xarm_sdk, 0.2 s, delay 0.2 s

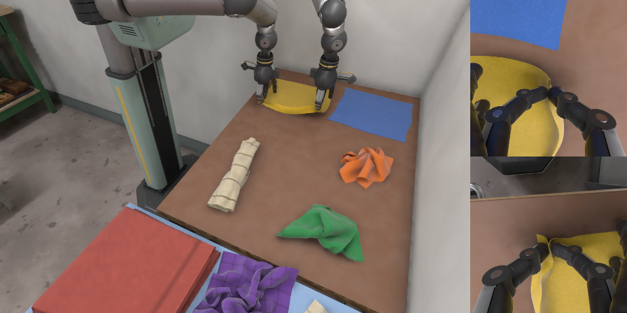R 380 145 819, 0 -1 -100, -1 100 -1, 0, tips 0 -8 146, 23 79 144, 0 9 146, -23 79 144. L 601 151 849, 1 0 -100, 2 -100 0, 0, tips 0 8 145, 23 -78 145, 0 -8 146, -23 -77 145. Base. Camera 725 -750 1429, -34 63 -70, 89 45 -2
right.set_servo_cartesian([380.2, 145.1, 818.7, -179.6, 0.1, -179.5])
right.set_gripper_position(0)
right.move_thumb(0.0, -8.0, 145.5)
right.move_index(23.0, 79.3, 144.4)
right.move_middle(0.0, 9.5, 146.4)
right.move_ring(-23.0, 79.1, 144.5)
left.set_servo_cartesian([600.9, 150.9, 849.2, -179.8, -0.3, 0.9])
left.set_gripper_position(0)
left.move_thumb(0.0, 7.9, 144.9)
left.move_index(23.0, -78.2, 144.6)
left.move_middle(0.0, -8.1, 146.2)
left.move_ring(-23.0, -77.5, 145.2)
base.move(0.0, 0.0, 0.0)

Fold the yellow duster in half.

right.set_servo_cartesian([379.3, 144.5, 824.0, -179.5, 0.0, -179.5])
right.move_thumb(0.0, 9.8, 136.8)
right.move_index(23.0, 77.6, 145.3)
right.move_middle(0.0, -15.8, 133.8)
right.move_ring(-23.0, 78.1, 144.8)
left.set_servo_cartesian([601.7, 149.6, 850.7, -179.8, -0.3, 0.9])
left.move_thumb(0.0, -8.2, 137.1)
left.move_index(23.0, -77.8, 144.8)
left.move_middle(0.0, 15.6, 133.4)
left.move_ring(-23.0, -77.7, 145.5)
